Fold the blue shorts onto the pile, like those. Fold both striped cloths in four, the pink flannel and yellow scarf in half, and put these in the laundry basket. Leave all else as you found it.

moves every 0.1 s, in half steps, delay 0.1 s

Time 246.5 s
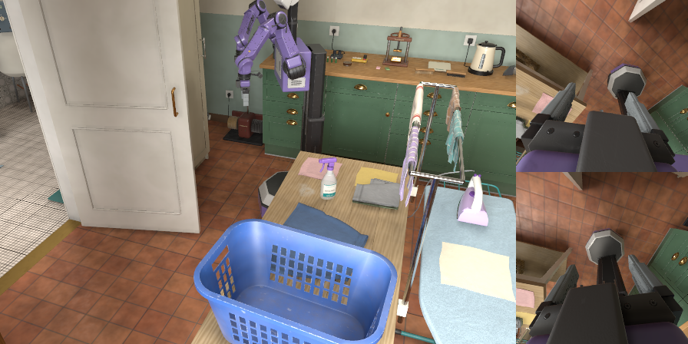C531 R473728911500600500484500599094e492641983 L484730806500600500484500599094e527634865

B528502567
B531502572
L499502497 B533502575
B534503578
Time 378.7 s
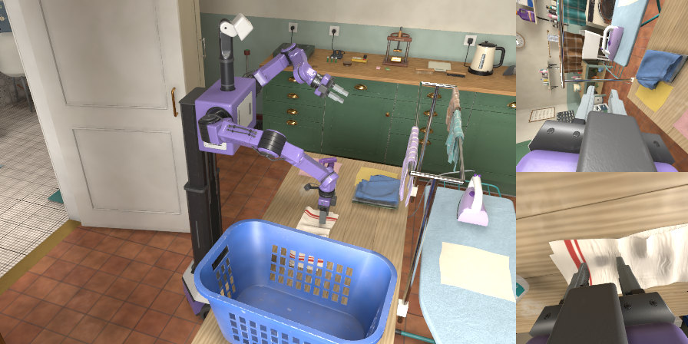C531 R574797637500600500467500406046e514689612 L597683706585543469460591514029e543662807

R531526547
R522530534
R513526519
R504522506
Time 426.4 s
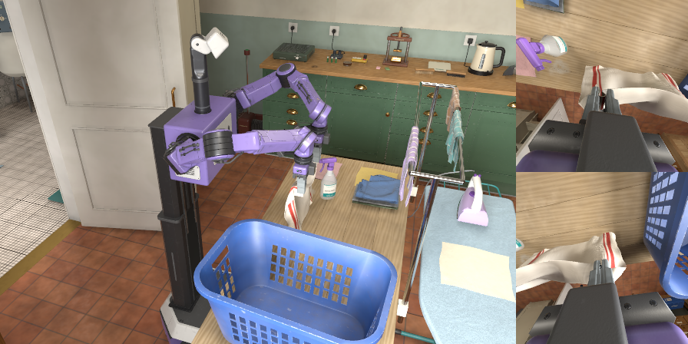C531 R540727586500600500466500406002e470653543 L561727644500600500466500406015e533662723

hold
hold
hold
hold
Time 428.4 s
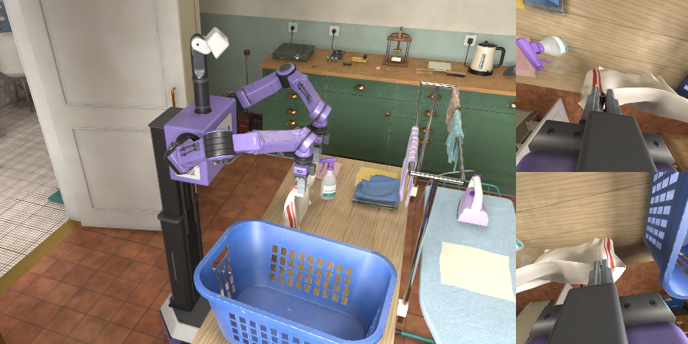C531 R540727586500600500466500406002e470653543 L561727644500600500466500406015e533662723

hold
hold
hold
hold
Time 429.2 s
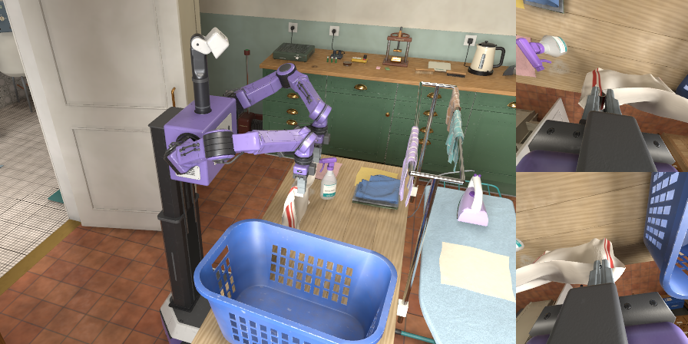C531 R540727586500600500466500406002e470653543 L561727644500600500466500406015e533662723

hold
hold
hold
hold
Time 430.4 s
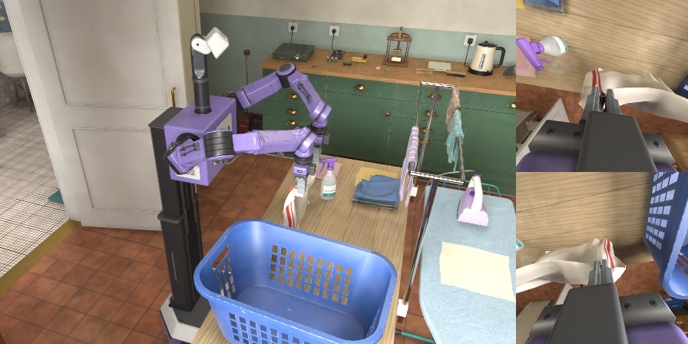C531 R541727586501600500466500406002e470654543 L562726644502600500466500406015e534662723

R571494469492500474500e512510503 L576494478491500476500e507512490
R576494469490500473500e511508505 L578496474490500473500e508510488
R576496469490500473500e514510504 L577496476489500471500e507512490
R578496470489500471500 L577496476489500471500e508512488
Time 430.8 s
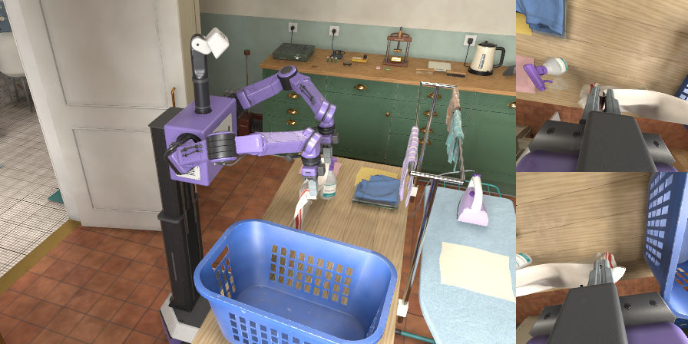C531 R553726580515599495466500406002e472655543 L574726640515599495467500406015e535664721

R578498470489500471500 L579498477489500471500e509514486
R580500469489500471500 L582500474489500471500e510518483
R588504466491500472500 L591504469491500472500e512522475
R596508463490498473500 L599508466490500473500e513526466
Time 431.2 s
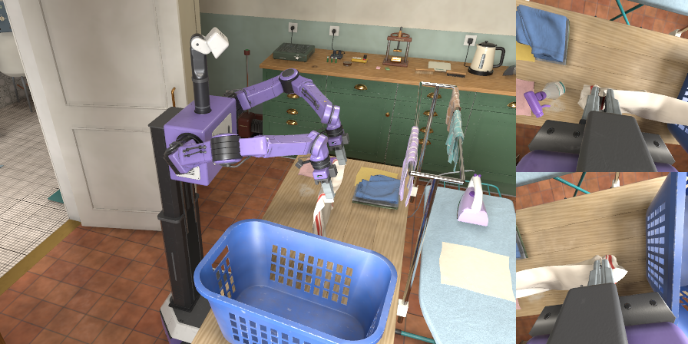C531 R569726574534593488466500406002e477658545 L591725635534593488467500406015e537668717

R601512463490500473500 L602514465490502473500e513528462
R596518465490500473500 L596518467490502473500e512530464
R573522474490500473500 L573522474490500473500e509526476
R548526482491498476500 L547526484491500476500
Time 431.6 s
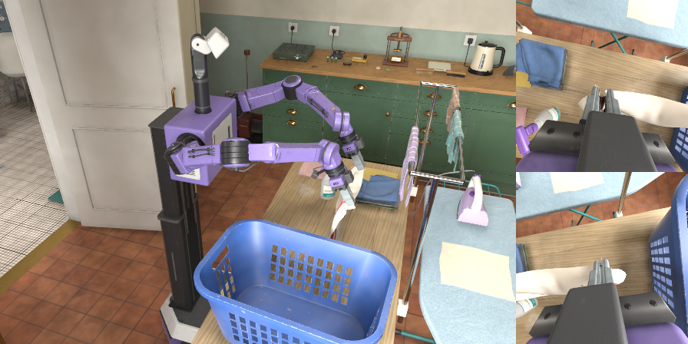C531 R587729567548586482466500406002e483664549 L609729629548586483467500406015e539673710

R516532494493498481500 L516534494493500481500
R492540503497500488500 L492540503
R476550509499500493500 L476550509497500492500
R468556512498500495500 L468556512498500495500e502516525
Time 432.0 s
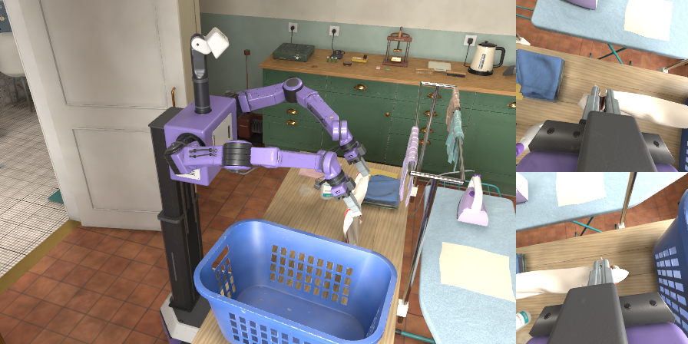C531 R588735567556581480466500406002e483665548 L610735629556581480467500406015e540675711

R463558514498500495500 L463560514498500495500
R458558516e492506488 L458558516
R448558518e491510485 L448558518
R438558520e490508484 L440558521
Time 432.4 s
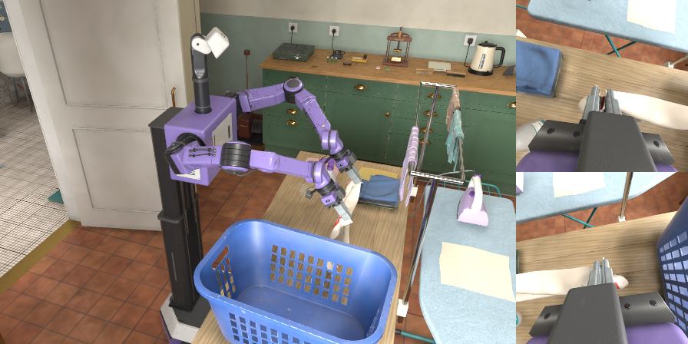C531 R580747570558579479466500406002e482666546 L602747632558579479467500406015e540678717

R431554525e489504486 L430556523
R426552527e490508484 L426554527
R426548527e491506487 L426548527
R427544526501500503500e492508488 L427544526501500503500
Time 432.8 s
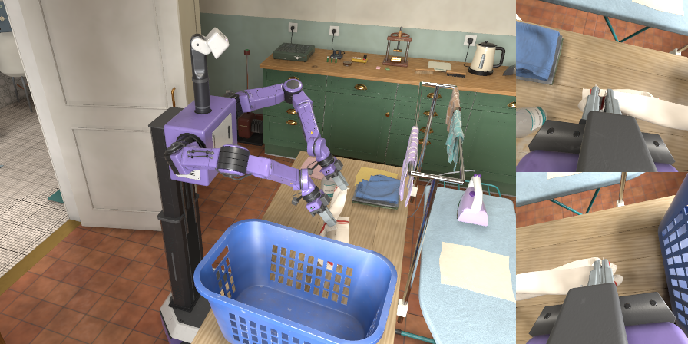C531 R566757575558579480467500406002e480667543 L588757636558579479467500406015e539680723

R427542524502500505500 L428540526504500506500
R427538524503500508500 L428538526503500508500
R427534526503500508500 L428534526503500508500
R428530526503500508500 L427532526503500508500
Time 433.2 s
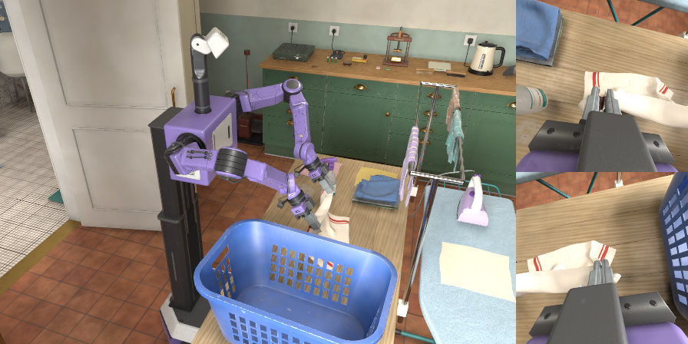C531 R553765579555581481467500406002e478668541 L575765641555581481467500406015e538682727

R428526526503500508500 L429526525503500508500e496512518
R429524525503500508500 L429524525503500508500
R429520525502500510500 L431520525505500509500
R431518525503500512500 L431518525506500511500
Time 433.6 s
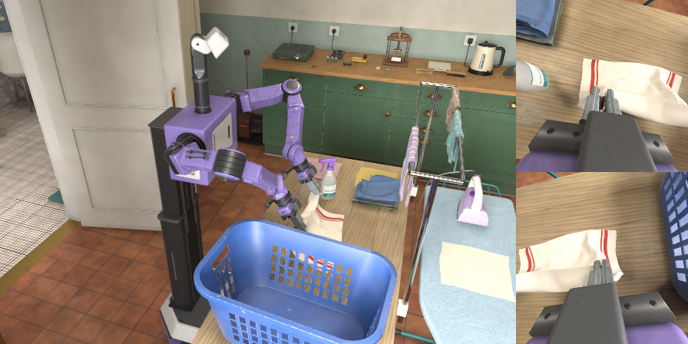C531 R539769584551584482467500406002e477668540 L562769646551584482467500406015e538683730

R431514525505500513500e494500495 L432514524505500513500
R435512523505500513500e494502495 L435512523503500512500
R456508515e495502496 L455508517503500508500
R480502506
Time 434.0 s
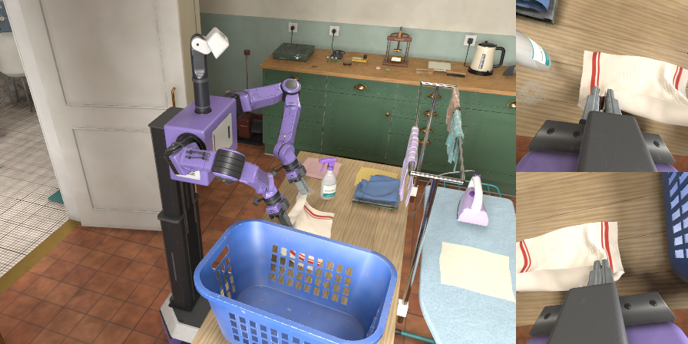C531 R528771588545588484467500406002e476668539 L550771650545588484467500406015e537683732

hold
L501500498
hold
R500500500
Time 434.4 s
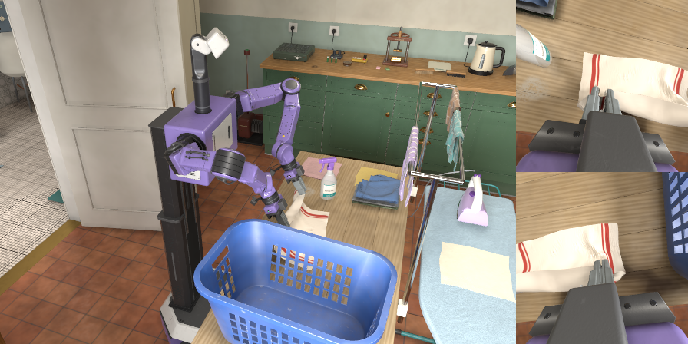C531 R527772588544588484467500406002e476668539 L550772650544588485467500406015e537683732

hold
hold
L500498500
hold
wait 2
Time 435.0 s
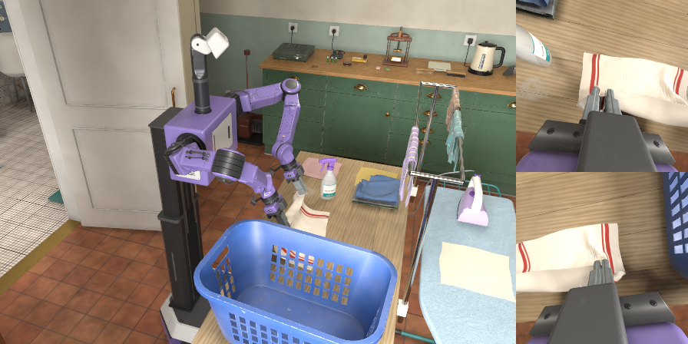C531 R527772588544588484467500406002e476668539 L550771650544588485467500406015e537683732

R512506497501500503500 L512506497500500504500
R528514491503500508500 L526514492503500508500
R539520487503500512500 L538522489504500511500
R544524485505500513500 L543526487505500513500
R546530486507500514500 L546528486504500515500
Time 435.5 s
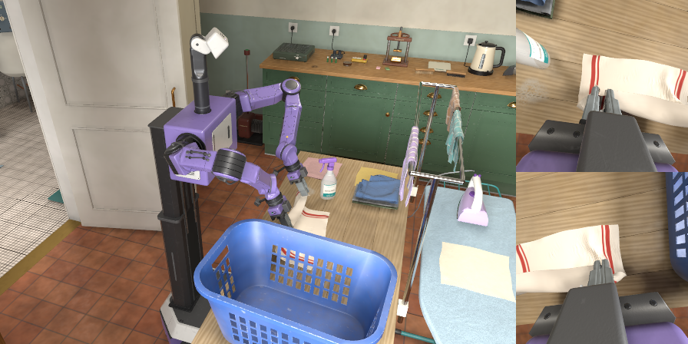C531 R531774587541590485467500406002e478669540 L553774649541590486467500406015e537683730

R547534484506500516500 L548532487506500516500e509518476
R549540485507500519500e524534511 L548540487507502519500
R551546484508500521500 L549546485508500521500
R551552486510500522500 L547552484507500523500
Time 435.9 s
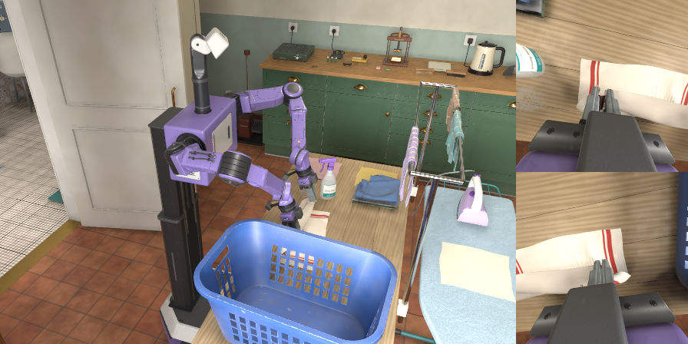C531 R540780584531595489467500406002e482673543 L562780647531595490467501406015e539686725

R547556484508500521500 L544556485507500523500
R542556486508500521500 L541556488508500521500
R534554487508500521500 L535554492506500520500
R528550491507500519500e520564518 L528550493507500519500e501550461
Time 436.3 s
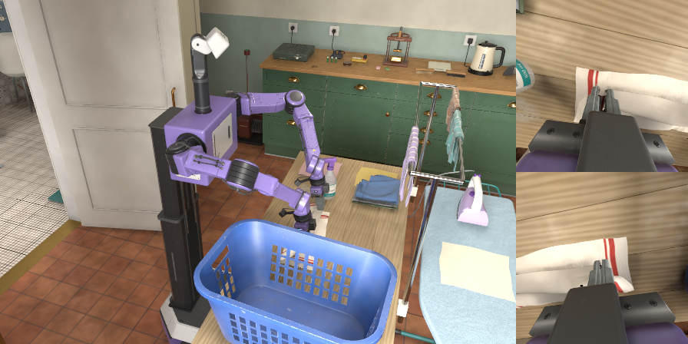C531 R550792581514599495466500406002e489686548 L572791644515599495467501406015e541694713

R524548491508500517500e516564518 L522546495505500518500e499548460
R519544493506500516500e513560524 L520544496506500516500e496546461
R516538494505500513500 L517538497505500513500
R508526497502500510500 L510526498503500508500
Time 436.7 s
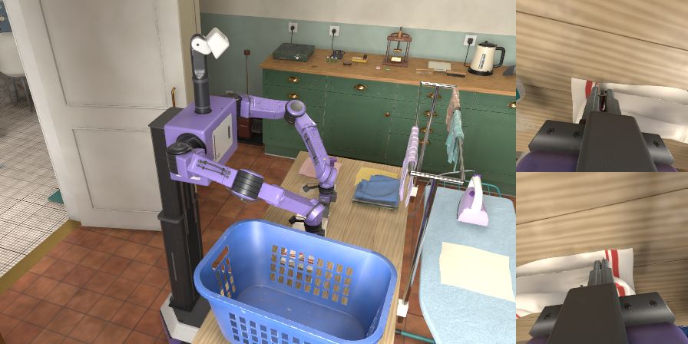C531 R554801580503600499466500406002e492697552 L576800643503600499467500406015e541703706

hold
hold
R500498500
hold
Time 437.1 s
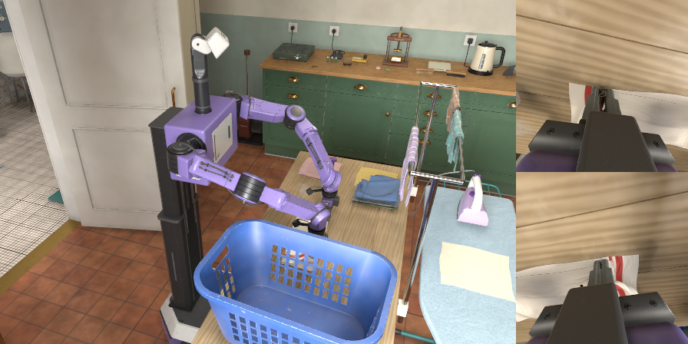C531 R555803580500600500466500406002e492699553 L577803642500600500467500406015e540705705

hold
R501504498 L503504499
R503506499 L503506499
R503510499 L503508497
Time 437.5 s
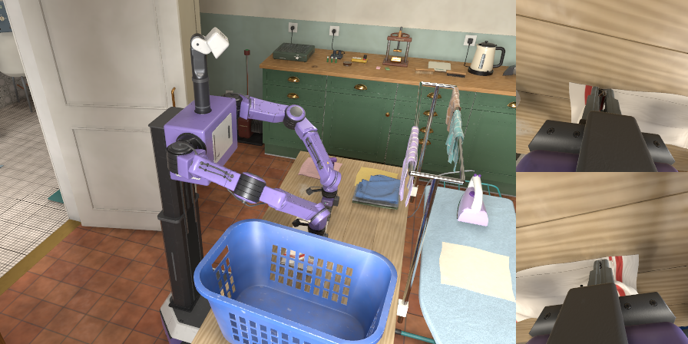C531 R555803579500600500466500406002e492700554 L577803642500600500467500406015e540705704

R503510499 L504508500
L503506499
hold
hold
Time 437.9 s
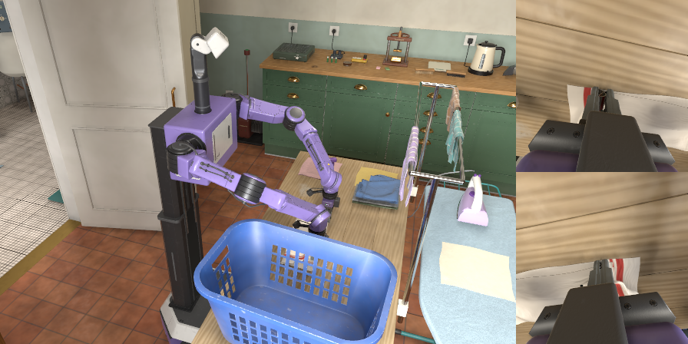C531 R556805579500600500466500406002e492701554 L578804642500600500467500406015e540706703

hold
hold
R500502496500500500511 L502500505500500500510
R498502490500500500521 L505500509500500500520
R495502487 L506500511
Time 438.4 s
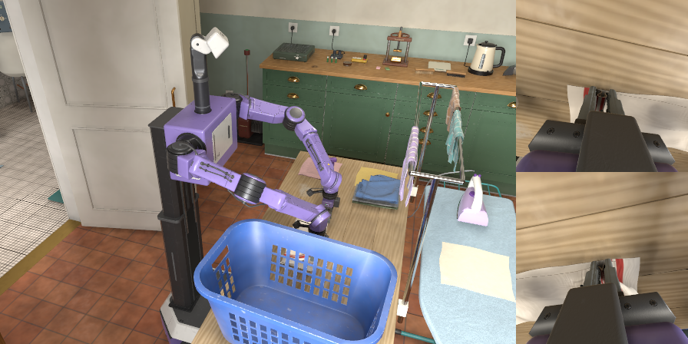C531 R556805579500600500466500406023e492701554 L578804643500600500467500406035e540706704

R495500487500500500510 L505500513500500500509
R495500487 L503500512
R495502487500500500510 L503500512500500500510
R495502487 L504500511
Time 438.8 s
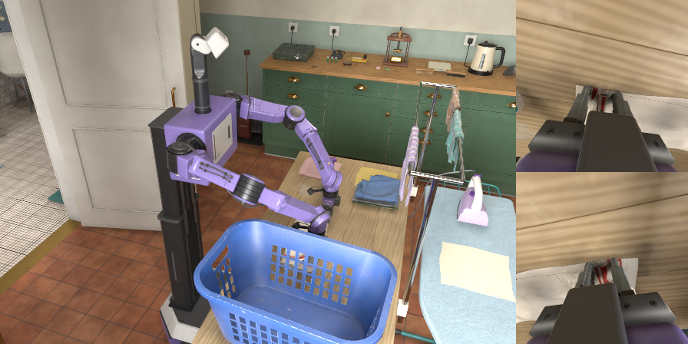C531 R555805576500600500466500406043e492700553 L579804645501600500467500406054e540705705

R495502487500500500510 L506500511500500500509
R495502487 L505500513
R495502487500500500510 L505500513500500500510
R495500487 L503500512
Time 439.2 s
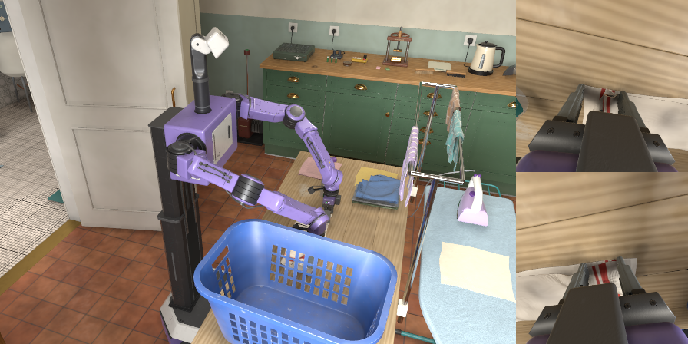C531 R554805574500600500466500406063e491700551 L580804648501600500467500406073e540705707

R495500487 L504500511
hold
hold
hold
